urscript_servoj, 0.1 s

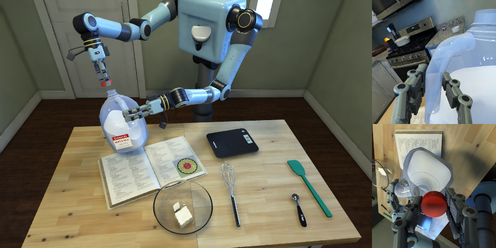R joints 76 -13 37 19 -104 -141, 665 -8 322, 6 40 -92, -32 -86 -40, 37. L joints 22 -3 91 38 -36 -62, 692 132 249, 92 -38 -10, -39 -82 -41, 22. Torso joints 583. Camera 1077 775 804, -58 -50 -64, -67 74 3
servoj([1.3308, -0.2356, 0.6529, 0.3371, -1.8114, -2.4673]) # right
rq_move(165) # right
servoj([0.3790, -0.0554, 1.5945, 0.6604, -0.6274, -1.0841]) # left
rq_move(201) # left
set_torso([0.583])

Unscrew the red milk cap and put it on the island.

servoj([1.2301, -0.2449, 0.7089, 0.2442, -1.7963, -2.4771]) # right
rq_move(188) # right
servoj([0.3205, 0.0177, 1.7112, 0.5096, -0.6349, -0.9024]) # left
rq_move(254) # left
